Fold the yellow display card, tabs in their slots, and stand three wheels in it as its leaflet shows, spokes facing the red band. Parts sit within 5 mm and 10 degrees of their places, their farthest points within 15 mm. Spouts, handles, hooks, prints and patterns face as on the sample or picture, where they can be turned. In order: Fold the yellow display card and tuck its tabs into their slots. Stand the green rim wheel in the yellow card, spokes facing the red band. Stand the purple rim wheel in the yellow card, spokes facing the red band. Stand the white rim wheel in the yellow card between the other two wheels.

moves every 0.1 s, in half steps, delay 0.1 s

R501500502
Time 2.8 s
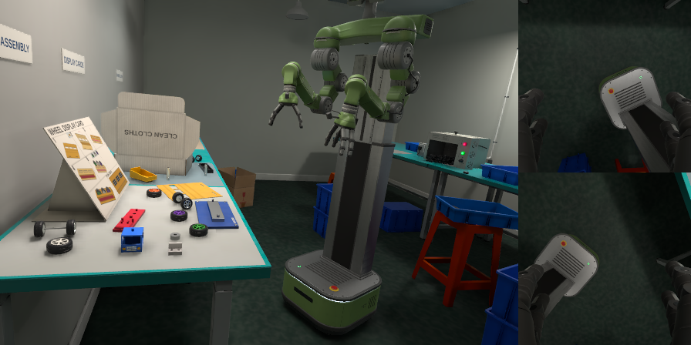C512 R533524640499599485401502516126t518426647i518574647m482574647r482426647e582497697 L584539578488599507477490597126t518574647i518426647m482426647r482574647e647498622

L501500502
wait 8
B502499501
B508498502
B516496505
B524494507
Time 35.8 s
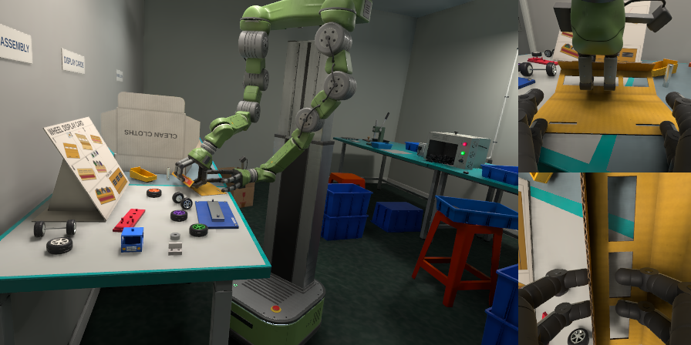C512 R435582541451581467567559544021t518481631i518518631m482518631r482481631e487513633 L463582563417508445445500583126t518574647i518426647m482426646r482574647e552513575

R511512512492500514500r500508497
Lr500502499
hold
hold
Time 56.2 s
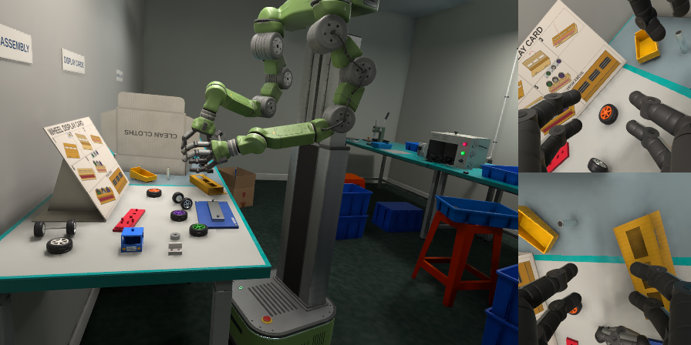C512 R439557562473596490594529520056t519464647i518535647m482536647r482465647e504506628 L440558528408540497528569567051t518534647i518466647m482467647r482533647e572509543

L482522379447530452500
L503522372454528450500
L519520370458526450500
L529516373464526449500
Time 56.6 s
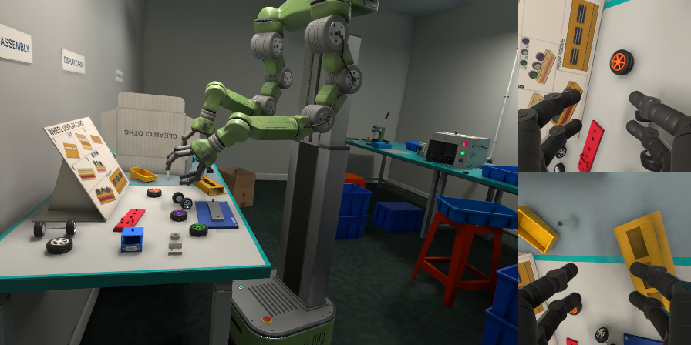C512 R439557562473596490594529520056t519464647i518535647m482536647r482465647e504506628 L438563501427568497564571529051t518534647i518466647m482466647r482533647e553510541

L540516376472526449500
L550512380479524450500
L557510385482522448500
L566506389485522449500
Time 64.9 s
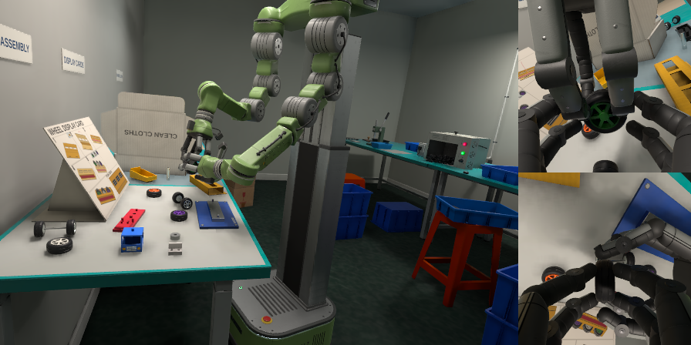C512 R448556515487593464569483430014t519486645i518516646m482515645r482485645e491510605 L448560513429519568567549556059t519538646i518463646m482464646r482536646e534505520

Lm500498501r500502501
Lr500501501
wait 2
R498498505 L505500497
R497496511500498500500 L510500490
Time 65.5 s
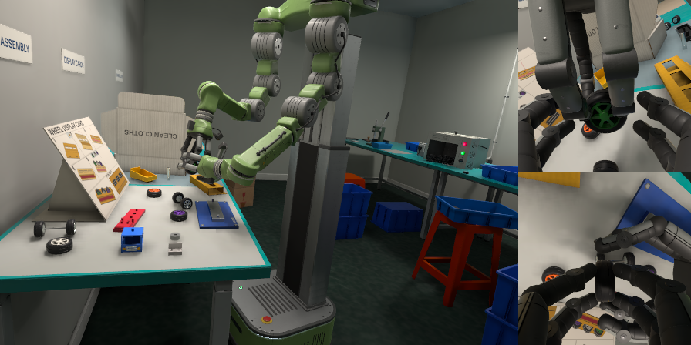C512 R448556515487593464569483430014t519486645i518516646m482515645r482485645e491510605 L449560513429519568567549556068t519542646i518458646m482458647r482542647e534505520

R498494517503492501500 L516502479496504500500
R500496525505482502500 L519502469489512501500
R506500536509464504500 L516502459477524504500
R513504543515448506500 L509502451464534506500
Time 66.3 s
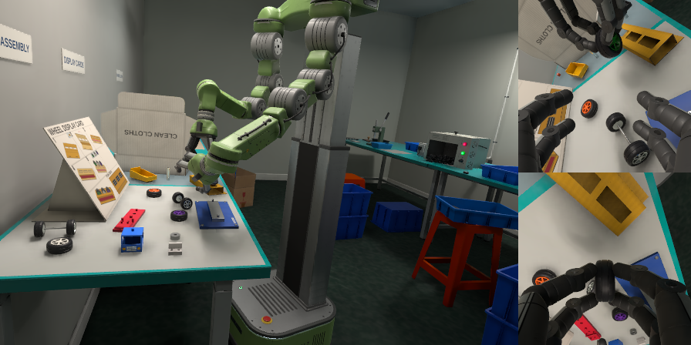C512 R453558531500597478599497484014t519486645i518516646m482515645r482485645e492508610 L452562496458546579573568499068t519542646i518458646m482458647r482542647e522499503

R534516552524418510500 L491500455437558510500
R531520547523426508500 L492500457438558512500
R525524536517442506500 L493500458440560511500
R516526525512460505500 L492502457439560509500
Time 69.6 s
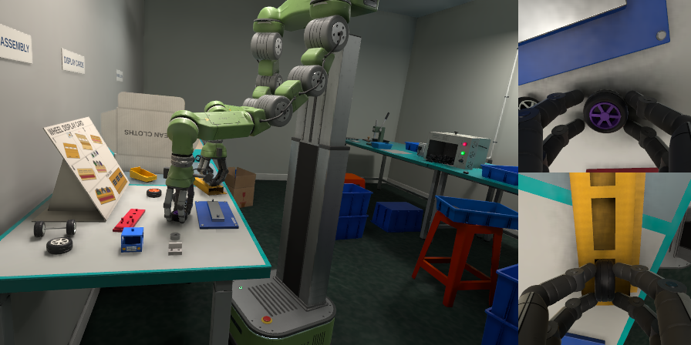C512 R462578544500600500584500554016t519484645i518516646m482516646r482484646e496510613 L449585470497600507495506400040t519528647i518471647m482471646r482528646e512506511

Rt500499500i500501500m500501500r500499500 Lt500479492i500530488m500530489r500470489
Rt500499499i500502499m500501499r500499499 Lt500470487i500541479m500540480r500460480
Rt500494500i500506500m500505500r500495500
Rt500490500i500510500m500510500r500490500 Lt499472487i500539480m500537481r500462480
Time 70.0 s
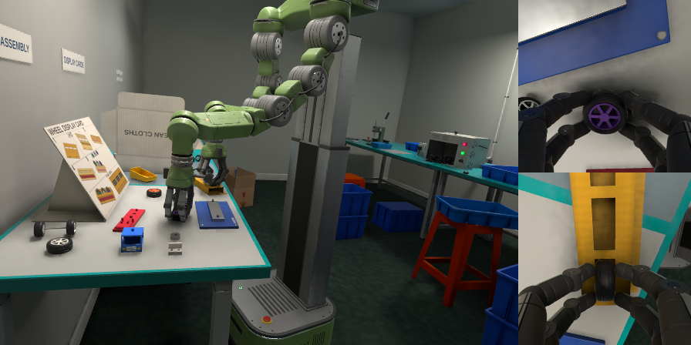C512 R462578544500600500584500554021t519482645i518519646m482518645r482482646e496510613 L449585470497600507495507400030t520523645i518477645m482478645r482523645e512506511

Rt500492501i500508500m500509501 Lt499472486i500540479m500538480r500461479
Lt499471486
Rt500498501r500498501 Li500541478m500539479r500460478
Lt498470486i500542477m500540478
Lt498470485i500543476m500541477r500459477
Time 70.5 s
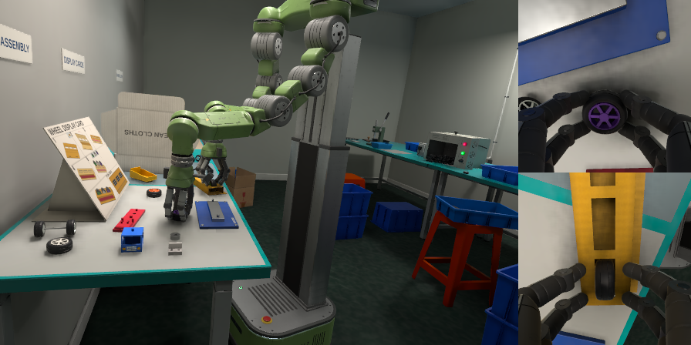C512 R462578544500600500584500554040t519472647i518528646m482528646r482472647e496510613 L449585470497600507495507400030t520523645i518477645m482478645r482522645e512506511

Lt498469485i500544475r500458476
R501498502
R501490502 L503490501
R501480502500502500500 L503478501
R499466498499504498500 L502460503499500503500i500543476r500459477
R494452494500508496500 L500448509500500504500
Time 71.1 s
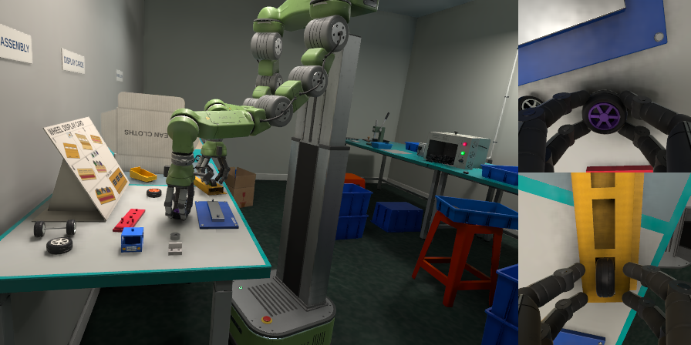C512 R462576544500600500584500554040t519472647i518528646m482528646r482472647e496509613 L449583469497600507495506400030t519523645i518477645m482478645r482522645e512506511

R480440481501520490500 L501442527503504517500
R466436469503534485500 L503444546505508534500
R451434454504550479500 L506454572510512554500
R442434441504560475500 L504464597514516570500
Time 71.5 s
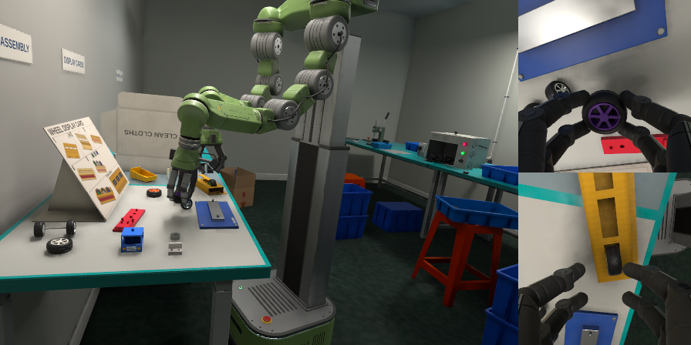C512 R457564539507600500591494540040t519472647i518528646m482528646r482472647e491505607 L449571475483598508492507401030t519523645i518477645m482478645r482522645e521509517

R436436435502566471500 L504472613515520583500
R437442437502568471500 L503476620516520590500
R451456442502558476500 L505480610515518583500
R472474449501546481500e453472462 L504482592513514573500e544508542
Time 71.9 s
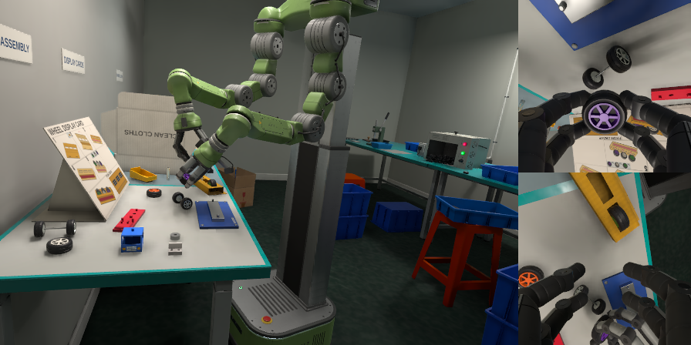C512 R445550525527596495596473493040t519472647i518528646m482528646r482472647e475496590 L449563498435572523474507404030t519523645i518477645m482478645r482522645e546519536

R495502462499532487500 L502488565510510554500
R513524474499518494500 L503494542506504536500
R522536485499508498500 L501498522504502519500
R523536492
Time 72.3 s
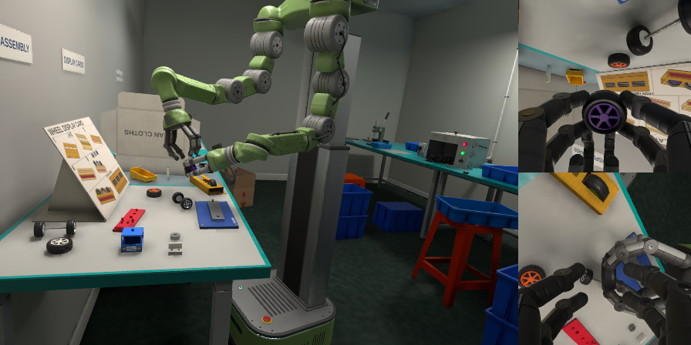C512 R442550516535593488587463469040t519472647i518528646m482528646r482472647e468493584 L448560513414539533464501407030t519523645i518477645m482478645r482522645e556520545

R517528497 L502500503
R509516500
R503508501
hold
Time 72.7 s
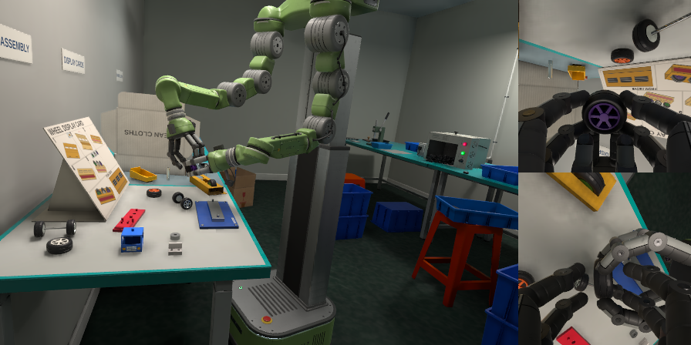C512 R445556515535593487587463468040t519472647i518528646m482528646r482472647e470496584 L448560514413536534464501407030t519523645i518477645m482478645r482522645e557520546

hold
hold
R502496503t500506500i500495501m500495500r500506500
R501496506t500511500i500490501m500489500r500512500
Rt500512500i500489500m500488500r500512500
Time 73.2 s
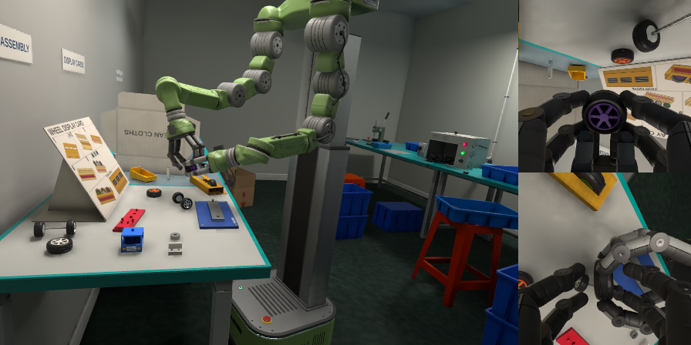C512 R446556515535593487587463468037t519473647i518527646m482527646r482474647e470496584 L448560514413536534464501407030t519523645i518477645m482478645r482522645e556520546

Rt500504499i500494498m500494499r500507498 L501498502
Rt499514494i500479491m500480492r500521491
Rt499523488i500468483m500468483r500532482
Rt500529484i500462477m500460475r500539475
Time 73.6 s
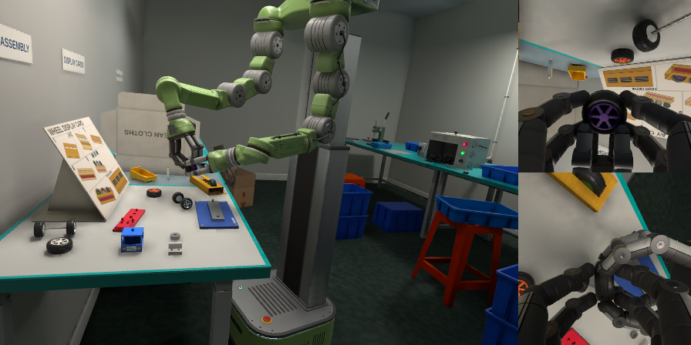C512 R446556515535593487587463468015t519484645i518516645m482516646r482485646e470496585 L448560514413536534464501407030t519522645i518477645m482478645r482522645e556520546

Rt500529483i500461475m500459473r500541473
Rt500526486i500464479m500462477r500538477
Rt499520491i500472486m500470484r500530484
Rt499519491i500473486r500529484
R501496502
Rm500471485r500529485
hold
Lt499470485i501543476m501541477r501459476
Li501543476m501541477r501459476
Lt499484494i501524491m501523491r501477491
Lt499500500i500501500m500501500r500499500
Lt500501500i500499500m500499500r500501500
Lt500501500i500499500m500499500
Lt500501500i500499500m500499500r500501500
Lt500502500i500498500m500499500r500501500
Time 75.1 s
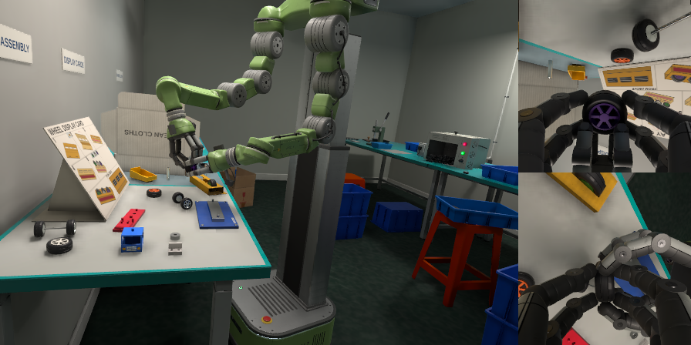C512 R446556515535593487587463468014t519485645i518515645m482516645r482485646e470496585 L448560514413536534464501407035t519526646i518474646m482475646r482525645e556520546

Lt499509500i500491500m500491500r500510500
Lt499514501i500488501m500485501r500515501
Lt499509501r500514501
Lm500494501r500506501
Rt500519491i500474487r500528485 Lm500499500r500500501
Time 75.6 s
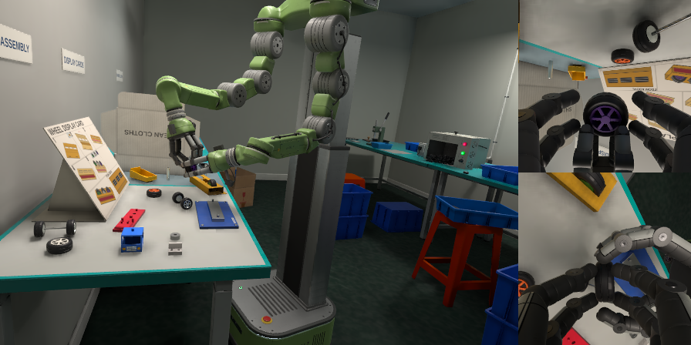C512 R446556515535593487587463468014t519485645i518515645m482516645r482485646e470496585 L448560514413537534464501407058t518538647i518464646m482463647r482538646e556520546

Lm500501500r500498500
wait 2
R499498503 L504498500
R496496505 L511498499
R490496506 L519496494
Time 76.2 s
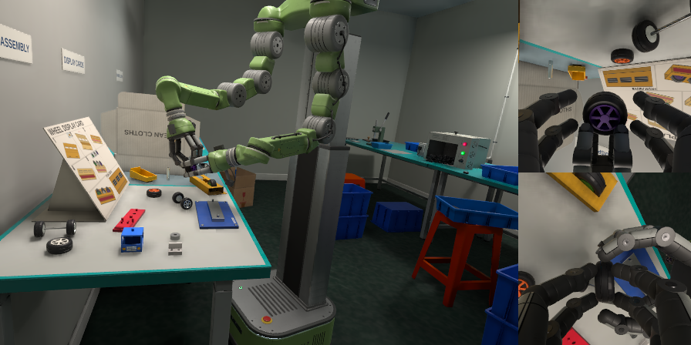C512 R445556515535593487587463468014t519485645i518515645m482516645r482485646e470496585 L449560514413537534464501407060t518538647i518462647m482462647r482538647e556520546

R484496509 L528494489
R484496509 L536488478
R488496507 L544480464
R494496506e495494498 L543474455e487506498
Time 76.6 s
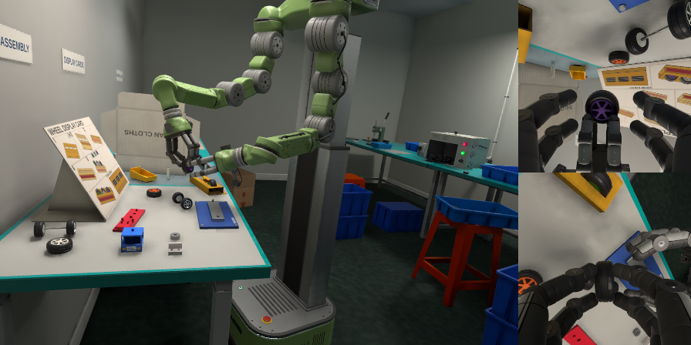C512 R442555516535593487587462468014t519485645i518515645m482516645r482485646e469495585 L455558509413537534464501407060t518538647i518462647m482462647r482538647e557520548

Re498496501 L537472452
R501498502 L528474456
L519478469
L512488484
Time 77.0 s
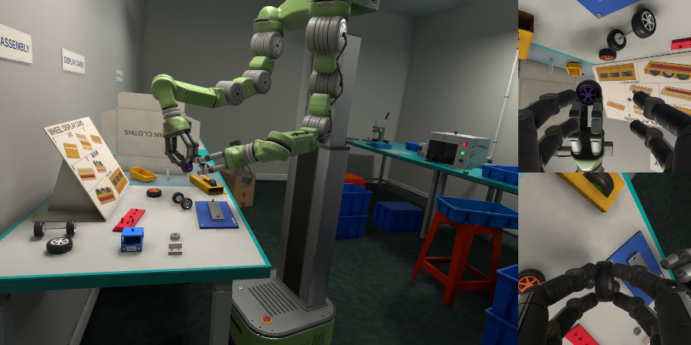C512 R441555517535593487587463468014t519485645i518515645m482516645r482485646e468495585 L463552499413536534464501407060t518538647i518462647m482462647r482538647e554520546

L506494494
hold
hold
hold
Rt500518492m500470484
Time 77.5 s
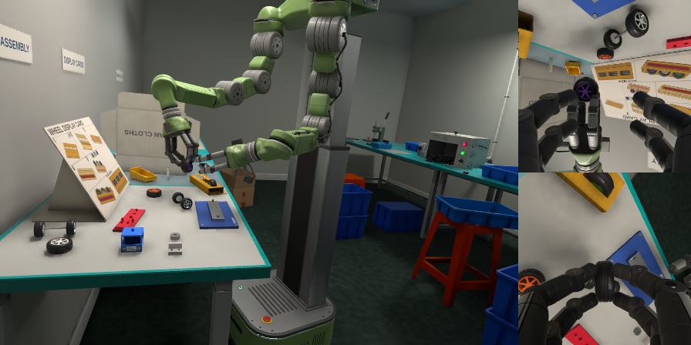C512 R441555517535593487587463468014t519485645i518515645m482516645r482485646e468495585 L464552498413537534464501407060t518538647i518462647m482462647r482538647e553520545

hold
R502500503
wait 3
B500502497
Ri500475488m500471485r500528486 B501507490
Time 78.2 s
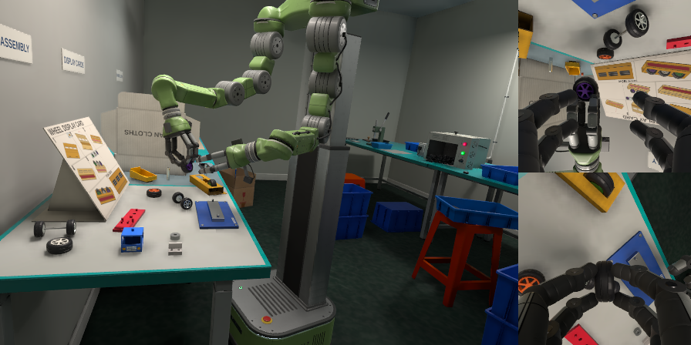C512 R441555517535593487587463468013t519485645i518515645m482516645r482485646e468495585 L464552498413537534464501407060t518538647i518462647m482462647r482538647e553520545

B502516478
B503525467
B504533456
Rt499517493m500472485r500527486 B505539447
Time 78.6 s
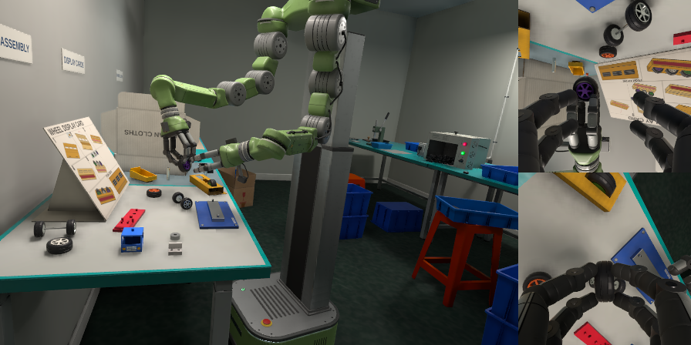C512 R439555518534593484584462462013t520486645i518515645m482516645r482485646e470495584 L459551498416537540457500410060t518538647i518462647m482462647r482538647e553520539

Rt499516493 B506545439
Ri500476489 B507549432
Rr500526487 B508552427
Ri500477489m500473486 B509555424
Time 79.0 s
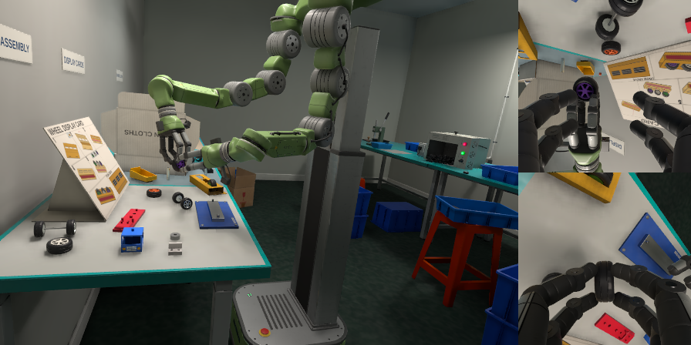C512 R434555520530593478575463446013t519485645i518515645m482516645r482485646e476495579 L450551496425536556440501420060t518538647i518462647m482462647r482538647e550520520

B509556423
B509556423
B509555425
B508552429
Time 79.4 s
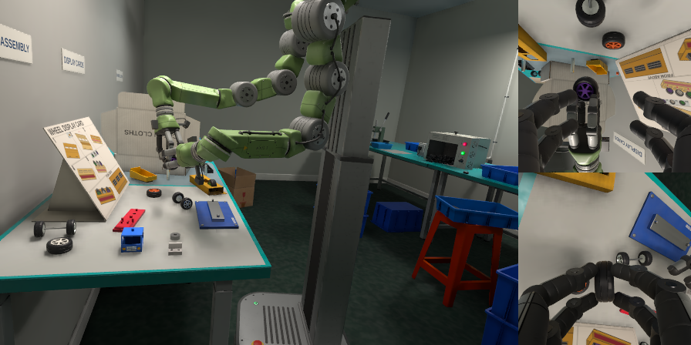C512 R427555524525593472561463430013t519485645i518515645m482516645r482485646e482495572 L437552497441537572423501436060t518538647i518462647m482462647r482538647e540520497

B507547435
B506542442
Rt499515494i500478490r500525488 L503498505500500500500 B505537450
L503498505 B504530459
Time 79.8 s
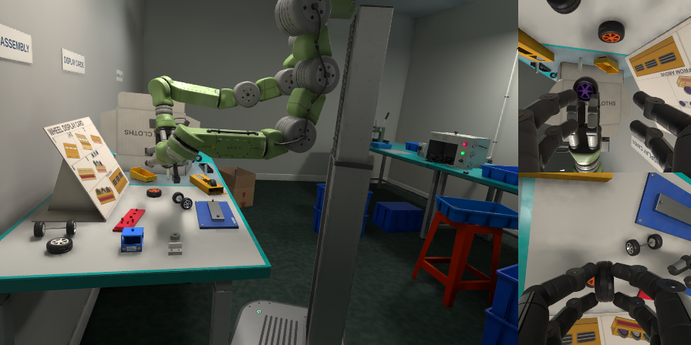C512 R422555528519593468546463420013t519485645i518515645m482516645r482485646e486495564 L427552499455536582412501452060t518538647i518462647m482462647r482538647e528520480

B503522469
Rm500474487 B502513481
Ri500479490m500475487r500524488
Ri500479491r500524489
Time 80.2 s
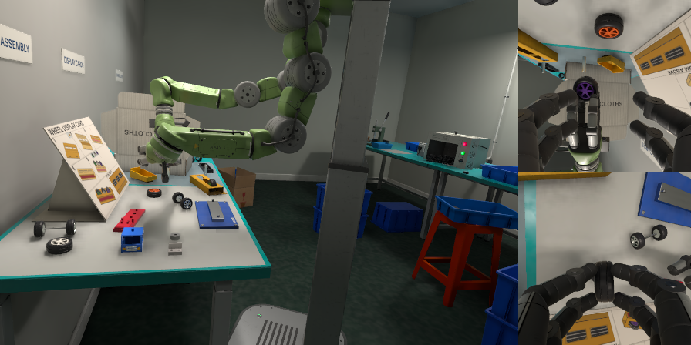C512 R421555530516593466540463416013t519485646i518515645m482516645r482485646e488495560 L423552501462536585409501459060t518538647i518462647m482462647r482538647e521520472

Rt499514494i500480491m500476488r500523489
hold
hold
hold
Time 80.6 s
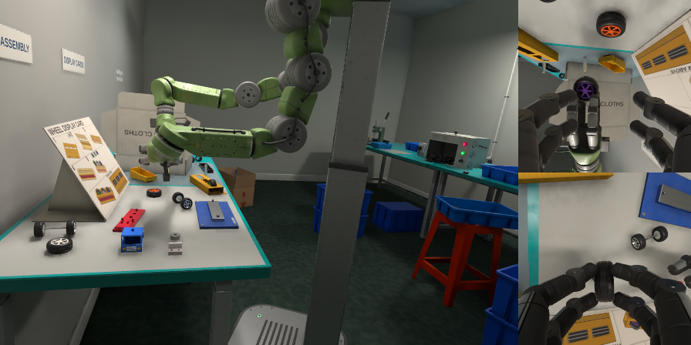C512 R421555531516593466540462416014t519485646i518515645m482516645r482485646e488495561 L424551502462537585409501459060t518538647i518462647m482462647r482538647e521520472

hold
hold
hold
hold
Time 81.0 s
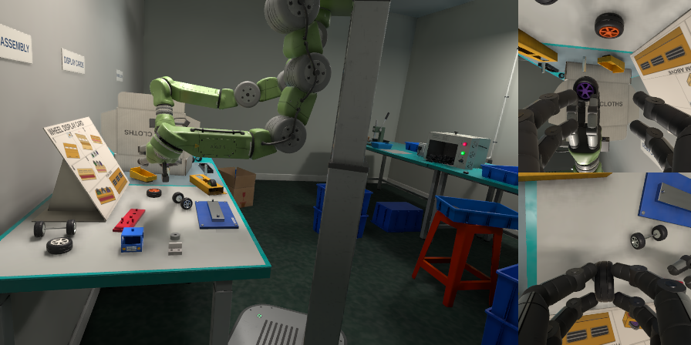C512 R421555530516593466540463416014t519485646i518515645m482516645r482485646e488495560 L423552502462536585409501459060t518538647i518462647m482462647r482538647e520520472

R508500509501490502500 L500500488496498497500i500501500r500499500
R513502518501478506500 L494502469490496494500t500490499i500513498m500513498r500486498
R522504531501462511500 L485504444482492489500t500498500i500502500m500502500r500498500
R530504545503444514500 L480508424475490484500t500493499i500509499m500509499r500491499
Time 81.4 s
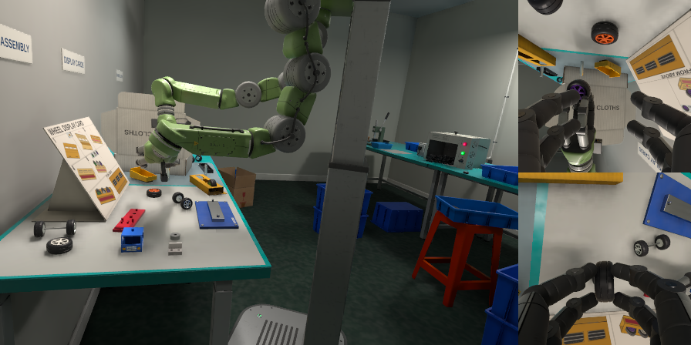C512 R423556533517593469550464421014t519485646i518515645m482516645r482485646e488495561 L422552497461542582410502457048t518533646i518468646m482468646r482531646e519520472

R537506557505430518500 L477512403469486478500t500502500i500497501m500498501r500503501
R543508563506420519500t499517492i500477489m500473486r500526487 L472512389464484477500
R545510567507416521500t499519491i500474487m500470484r500529485 L470512386461484476500
R546510568507414521500t499521489i500471484m500467481r500532482 L469514384460484474500m500498500r500502500
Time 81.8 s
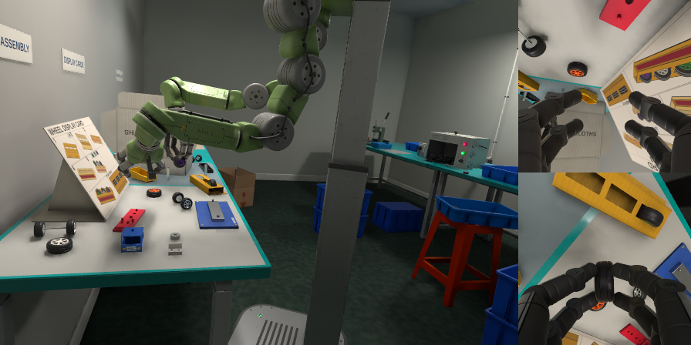C512 R430558546517597482588477459013t519485646i518515645m482516645r482485646e496496563 L416556475462565566415504447051t518534646i518467647m482467647r482532647e511519468

R546510568507414521500 L468514382460484474500
R547512567507416521500i500471485 L468514382460484474500
R544514562506422519500i500471484m500466480 L469514384460482474500
R539518556507430517500t499521489i500470483r500533481 L469514384458482475500
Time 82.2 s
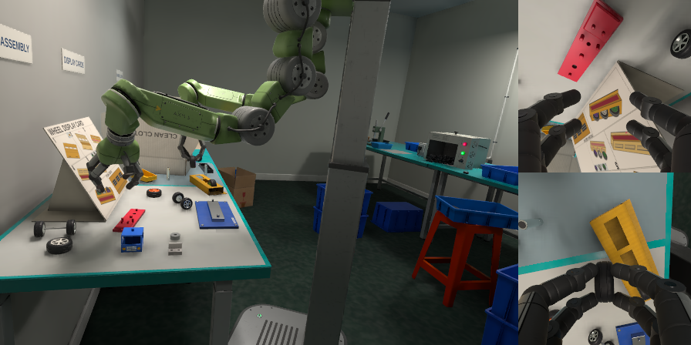C512 R440560561508600495598493519013t519486645i518514645m482516645r482485646e510498565 L409560448471587540423503436052t518534646i518466647m482466647r482534647e497515461

R530522545505446513500 L469514384458484475500
R521524529504462507500m500466479 L468516387461484476500
R510522517502480503500t499522489 L472526401465484478500
R504518507501492502500t499516493i500477489m500473486r500526487 L474536418469488481500
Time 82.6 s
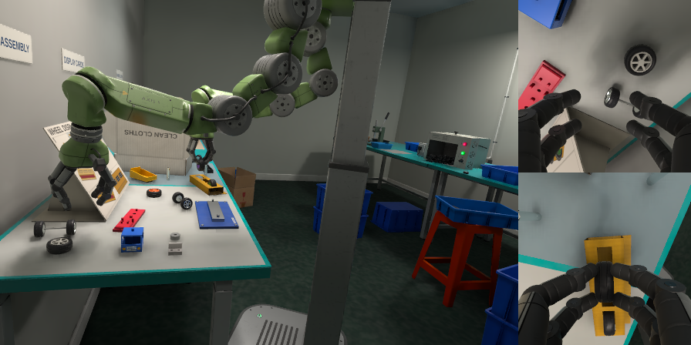C512 R445565570500600500585500553012t519486645i518514645m482515645r482485646e522501567 L403564422484598512432498427052t518534646i518466647m482466647r482534647e482510452

R504510503t499514493i500479490m500475487r500524488 L484542443477492488500
L491542464484494493500
L498538485
Rt499516493i500478490m500473486r500526487 L502526499
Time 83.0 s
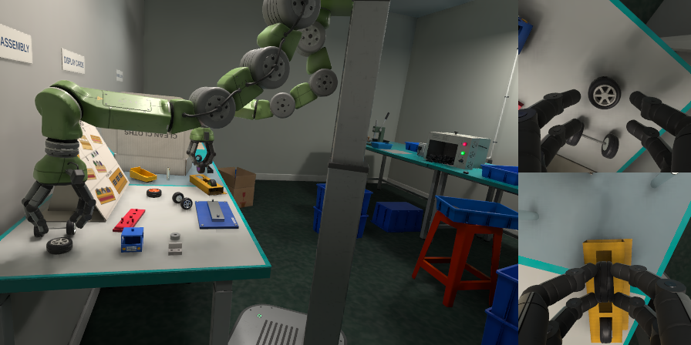C512 R445567570500600500584500554013t519485645i518514645m482516645r482485646e523502567 L399574410494600498436494424052t518534646i518466647m482466647r482534647e472506448

L504514503
Rt499517493i500477489m500472486r500527487
hold
hold
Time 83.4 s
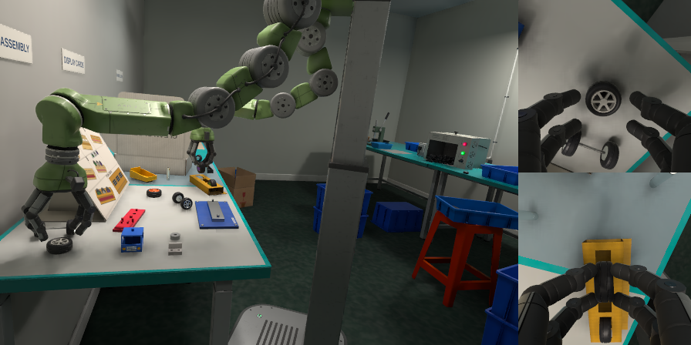C512 R445567570500600500584500554013t519485646i518514645m482516645r482485646e523502567 L400577410493600497436493424052t518534646i518466647m482466647r482534647e472506448

R500504500i500478489m500473486r500526487 L501508502t500498500i500503499m500503499r500496499
R500508500 L503518501t500494499i500509498m500509498r500491498
R501514502t499515493i500479490m500475487r500525488e497498499 L503526501t500498500i500503500m500503500r500497500
R501520502r500524488 L503530501498500501500t500501501i500497501m500498501r500503501
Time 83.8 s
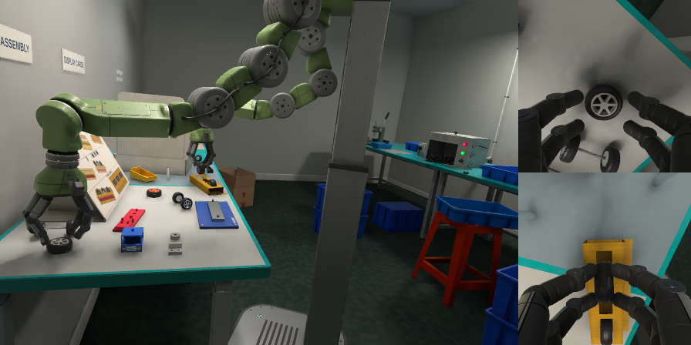C512 R445568570500600500584500554013t519485646i518514645m482516645r482485646e522502567 L399580410493600497436493424043t518530646i518471645m482471645r482528645e472506448

R502524499i500480491m500475488 L503526501t500503501i500495501
R502526499 L501514502
R503526501 L501506502
R504524503 Lm500499500
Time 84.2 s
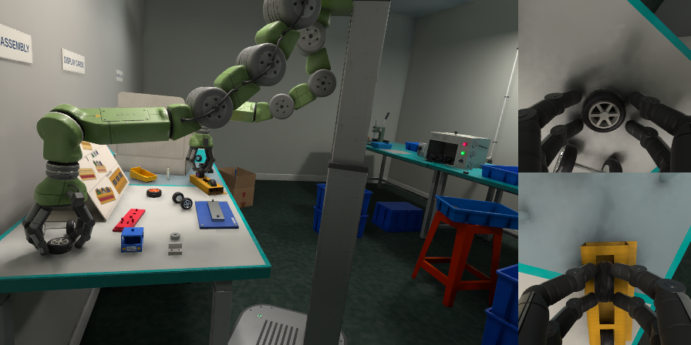C512 R445574570500600500584500554013t519485646i518514645m482516645r482485646e522503567 L399585410493600496436493424050t518533647i518467646m482468647r482532647e471506447

R501516502 L504500503
R503510501
R503504501
hold
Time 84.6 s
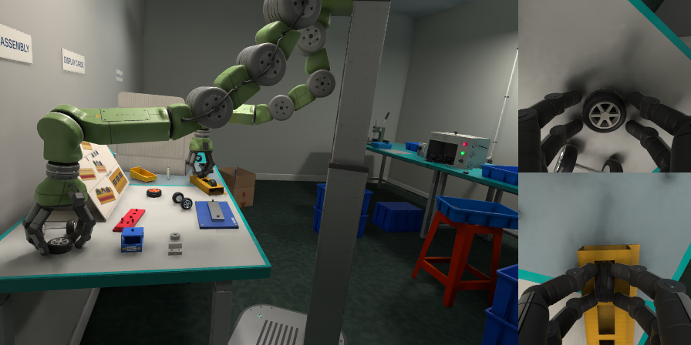C512 R445578570500600500584500554013t519485646i518514645m482516645r482485646e521504567 L399585410493600496435493424049t518533647i518468646m482467647r482533647e471506447

Li500499501
hold
Rt500511495i500485493m500481491r500519492 Lt500497500i500502501m500503500r500497500
Rt500504499i500495498m500493498r500507498 Lt500491500i500508500m500509500r500491500
Rt500499500i500501500m500501500r500499500 Lt500497499i500505499m500505499r500495499
Rt500499500i500501500r500499500 Lt500486496i500522494m500521494r500479494
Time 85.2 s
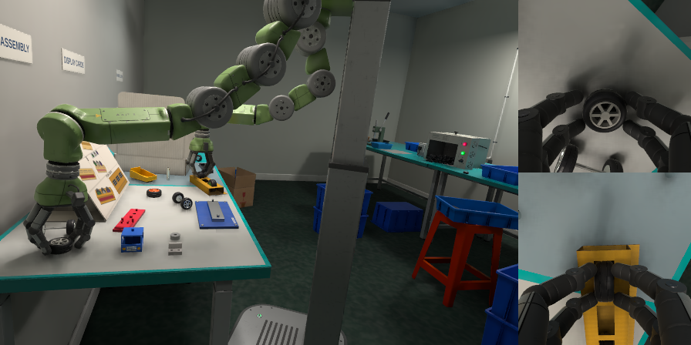C512 R445578570500600500584500554015t519484646i518515645m482517645r482484646e521504567 L399585410493600496436493424041t518528647i518471647m482472647r482528647e471506447

Rt500498500i500501500m500501500r500499500 Lt500474490i500538484m500536484r500464484
Rt500498500i500502500m500501500r500498500 Lt500466484i500546474m500544475r500455474
R501500502t499494500i500506500m500505500r500494500 Li500544475m500542476r500457475
Rt499491500i500510501m500510501r500490500 Li500544475m500540477r500458476
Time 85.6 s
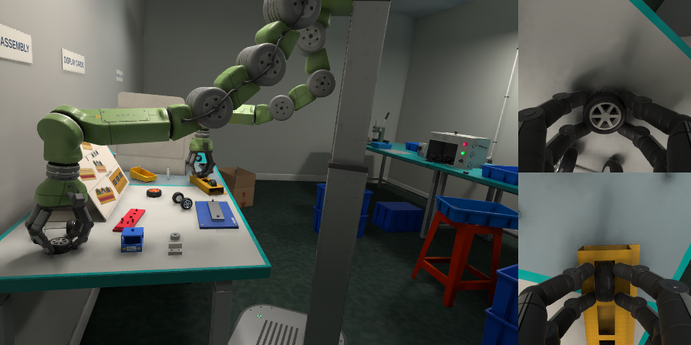C512 R445578570500600500584500554020t519481646i518518645m482519646r482482646e521504567 L399585410493600496436493424031t519524645i518477645m482479645r482521645e471506447

Rm500508501
Ri500506501
Rt500498500m500502500
hold
hold
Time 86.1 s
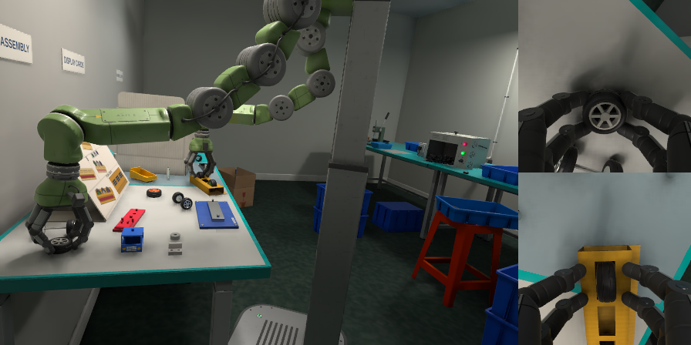C512 R445578570500600500584500554039t518472646i518527647m482528646r482472647e521504567 L399585410493600496436493424031t519523645i518476645m482479645r482521645e471506447

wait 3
R503498501 L503496501
R503490501 L503488501
R503480501 L503478501
R502468499 L502464503
R501458497499504498500 L503450505
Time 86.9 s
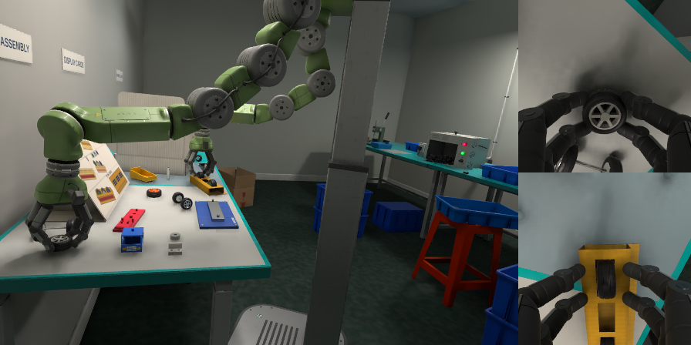C512 R445576570500600500584500554039t518472646i518527647m482528646r482472647e522504567 L399583410493600496436493424031t519523645i518476645m482479645r482521645e471506448

R495452491498514497500 L506438519504502503500
R490456483499524494500 L511434535510504506500
R484464475498532492500 L515440558515506510500
R479470471497538490500 L518446577519508513500
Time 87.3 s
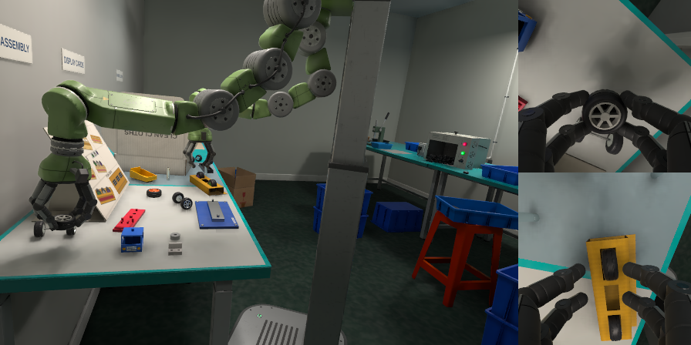C512 R444566567502600499589498545039t518472646i518527647m482528646r482472647e519501567 L400571414491600499435493425031t519523645i518476645m482479645r482521645e475507450

R479474466496544489500 L524452595525510516500
R479476466496546489500 L527458604529512518500
R479478466496546489500 L528466611529512518500
R479476466497544490500 L529474612529512518500
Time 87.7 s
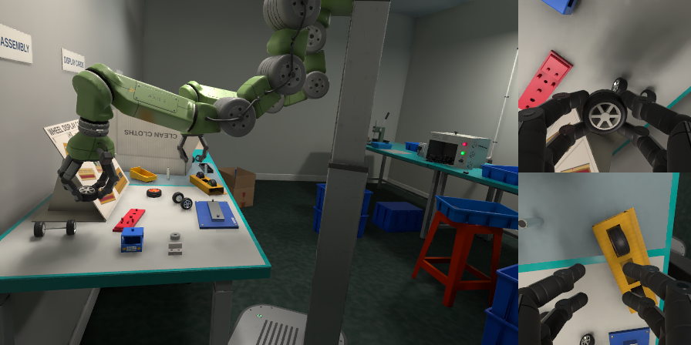C512 R439561560510599495598491515039t518472646i518527647m482528646r482472647e510498565 L404560434479597516430497429031t519523645i518476645m482479645r482521645e486511457

R479476466497544490500 L527482613530514520500
R479478466496546489500e477492497 L528488615532514521500e559524531
R479478466496546489500e462482494 L529492617532512521500
R479478466496544489500e462484494 L527492618531512519500e535510517
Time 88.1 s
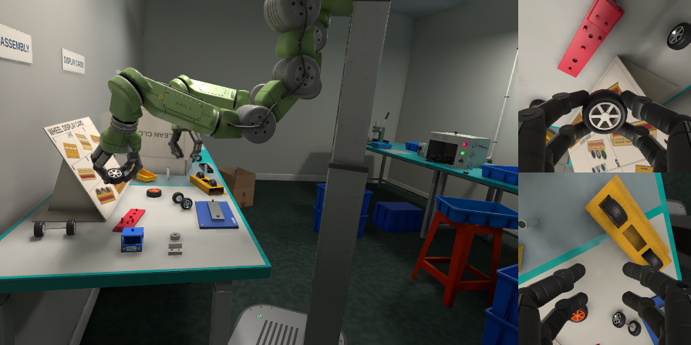C512 R434556552515598488597483481039t518472646i518527647m482528646r482472647e502495564 L410555458468587537424500435031t519523645i518476645m482479645r482521645e500515464

R478476464496544489500 L526492616530512520500i501545474m501540477r501459476
R479478466496546489500 L529494617531512522500
R479476466497546490500 L528500615531512522500
R480476465497546490500 L528508615531512522500i501544475m501540478r501459477
